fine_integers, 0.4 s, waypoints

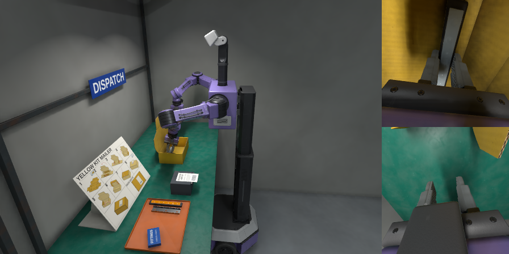R 391 -152 181, 0 0 -100, 100 -1 0, 40. L 414 77 23, 21 -1 -98, 98 0 21, 25. Base. Camera 37 1464 797, 14 -91 -38, -99 -14 -3
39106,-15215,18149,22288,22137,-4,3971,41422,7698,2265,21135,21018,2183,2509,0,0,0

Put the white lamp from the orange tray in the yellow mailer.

39122,-15179,18167,22287,22136,-11,3971,41496,7780,2243,21118,21032,2185,109,1,0,0
